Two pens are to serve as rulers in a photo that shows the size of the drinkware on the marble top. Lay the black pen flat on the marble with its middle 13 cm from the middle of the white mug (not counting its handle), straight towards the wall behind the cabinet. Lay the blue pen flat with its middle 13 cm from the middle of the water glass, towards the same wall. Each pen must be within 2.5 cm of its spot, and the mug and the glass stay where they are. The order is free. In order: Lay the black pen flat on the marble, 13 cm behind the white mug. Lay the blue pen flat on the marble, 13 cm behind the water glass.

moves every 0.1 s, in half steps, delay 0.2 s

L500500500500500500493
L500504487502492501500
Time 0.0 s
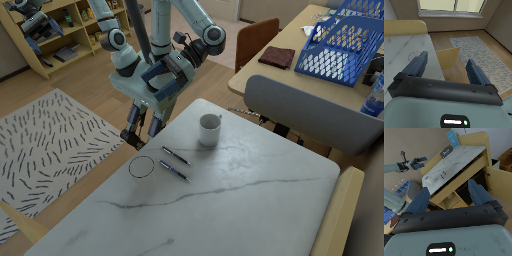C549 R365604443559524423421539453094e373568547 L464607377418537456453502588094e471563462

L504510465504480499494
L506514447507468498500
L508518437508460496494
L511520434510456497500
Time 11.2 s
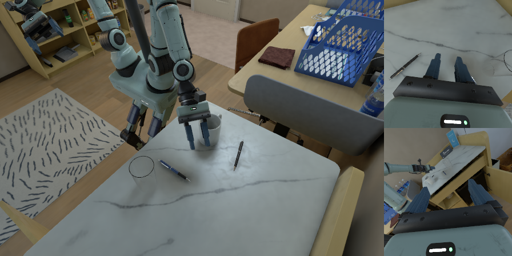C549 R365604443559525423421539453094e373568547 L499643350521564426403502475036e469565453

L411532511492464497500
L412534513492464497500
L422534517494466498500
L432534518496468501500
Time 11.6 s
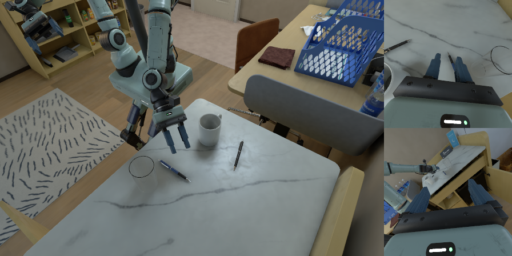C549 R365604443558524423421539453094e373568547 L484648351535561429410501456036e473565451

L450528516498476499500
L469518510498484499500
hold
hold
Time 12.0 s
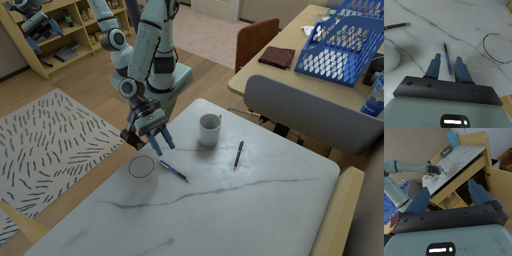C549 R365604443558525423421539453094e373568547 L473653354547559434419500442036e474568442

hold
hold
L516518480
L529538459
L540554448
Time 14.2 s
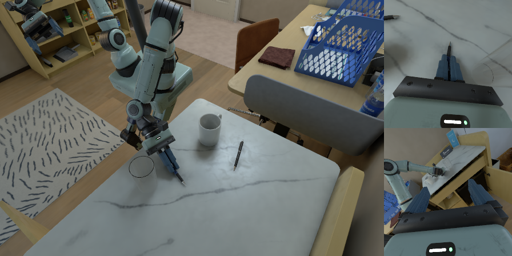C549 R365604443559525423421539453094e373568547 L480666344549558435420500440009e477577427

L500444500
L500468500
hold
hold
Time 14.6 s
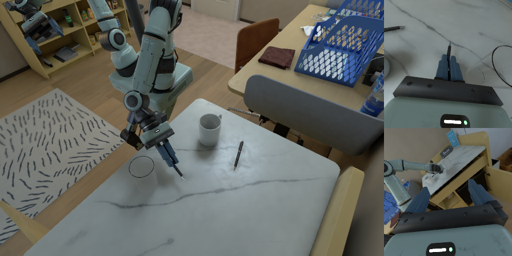C549 R365604443559524423421539452094e373568547 L480656344549558435420500440009e475573433

hold
L508494488502514501500
L516490478503530503500
L527490465507540505500
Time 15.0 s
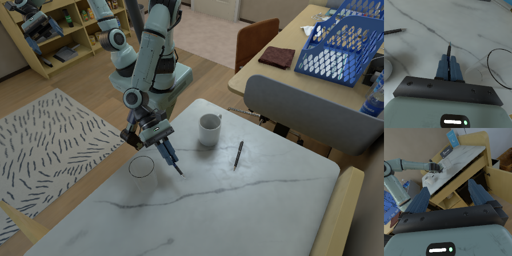C549 R365604443559524423421539453094e373568547 L480655344548558435420500440009e475572434

L531494460509544505500
L535500451511544506500
L534504446511544506500
L529508442509546505500
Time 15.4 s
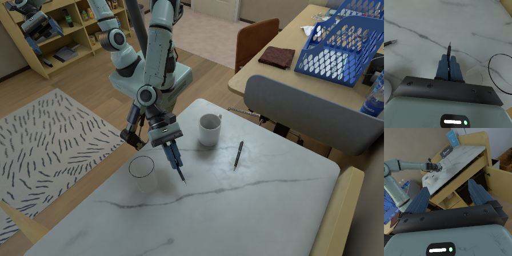C549 R365604443559524423421539452094e373568547 L484653338533562429409500458009e476571438

L521512442505546504500
L511512440499546502500
L503514439495546502500
L493518442493546502500
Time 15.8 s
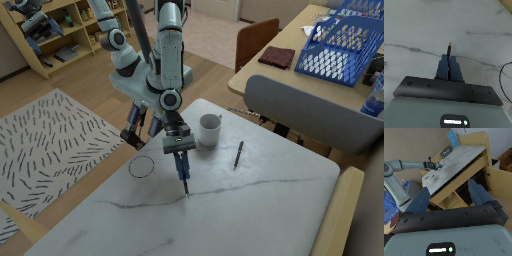C549 R365604443559524423421539453094e373568547 L488655329512566426401499483009e479573435

L488520445491546501500
L480524448487544500500
L477528451487542500500
L476532460487534500500
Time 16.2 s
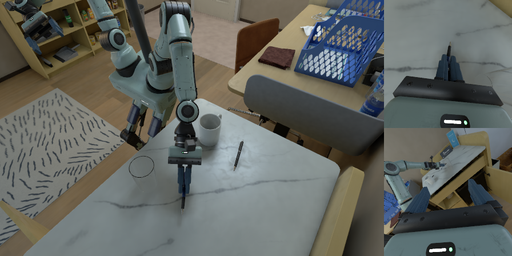C549 R365604443559524423421539453094e373568547 L487659320492564423400498509009e483578427

L481532470492524499500
L486528480494514500500
L489522488
L493516495498504499500
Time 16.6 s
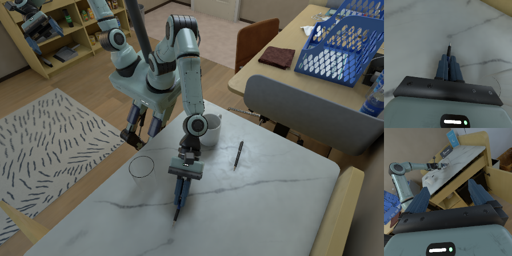C549 R365604443558525423421539453094e373568547 L484664313478559423404500527009e488585420

L496508499500502500500
L500504500
hold
hold
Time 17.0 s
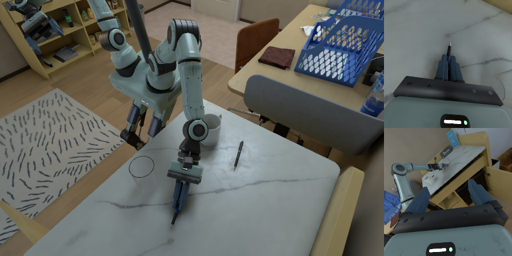C549 R365604443558524423421539453094e373568547 L483666312476558422405500530009e489588418

hold
L500502500500500500525
hold
hold
hold
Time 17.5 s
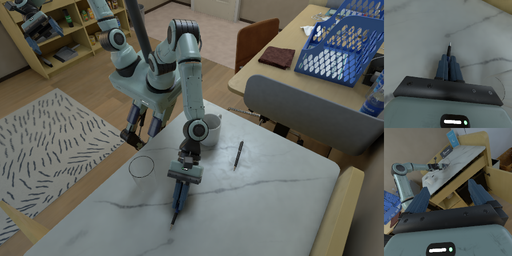C549 R365604443559524423421539453094e373568547 L483666312476558422405500530009e489588418

L499488502
L501468504
L504438514500500500516
L510410527
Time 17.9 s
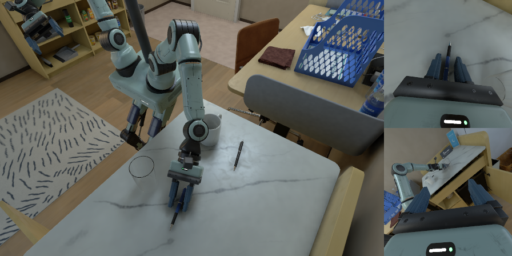C549 R365604443559524423421539453094e373568547 L483666312476558423405500530034e489588418

L512392543500500500525
L518388557
L518398562500500500519
L518418557
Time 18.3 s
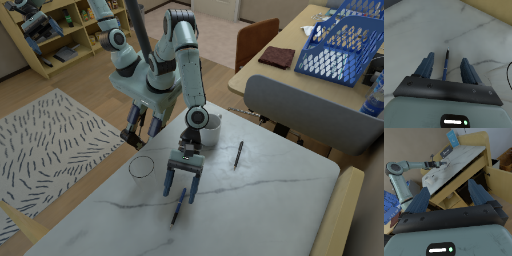C549 R365604443559524423421539453094e373568547 L484654316476558422405500530075e486581425

L514446543
L508470526
hold
L501498503
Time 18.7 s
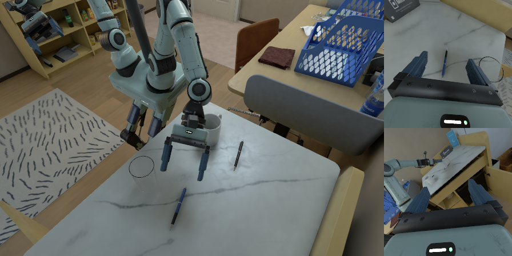C549 R365604443559524423421539452094e373568547 L487639325476558422405500530094e481573436

hold
hold
hold
hold
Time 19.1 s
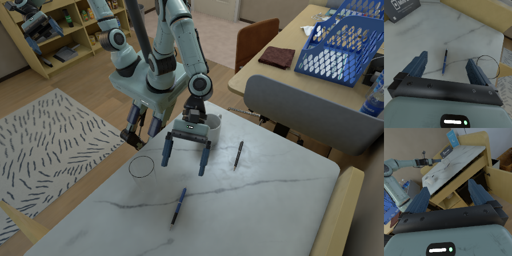C549 R365604443559524423421539453094e373568547 L487637327476558422405500530094e480572437

hold
hold
hold
hold
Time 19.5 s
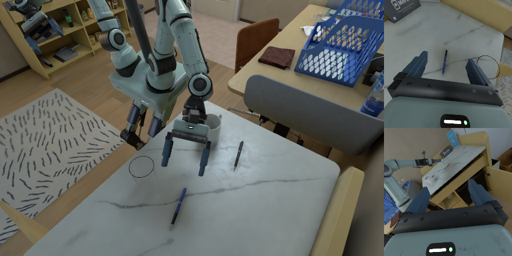C549 R365604443559524423421539453094e373568547 L487637327476558422405500530094e480572437

hold
hold
hold
hold
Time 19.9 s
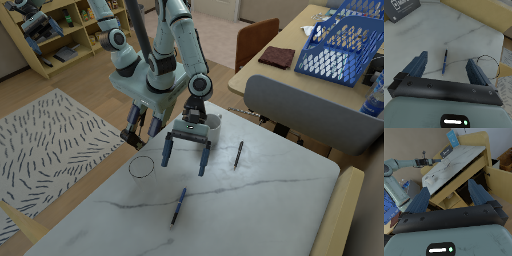C549 R365604443559524423421539453094e373568547 L487637327476558422405500530094e480572437

done
